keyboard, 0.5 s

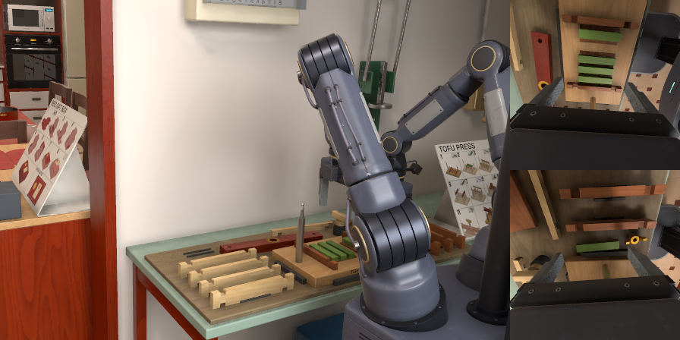R 390 513 1459, 0 100 0, 57 0 -82, 110. L 228 439 1334, -1 100 1, 53 1 -85, 106. Base. Camera 1402, 1 25 97, 100 -5 0

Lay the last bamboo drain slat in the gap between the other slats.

R> a4 f21 s2 L> a110 r44 s48 x41
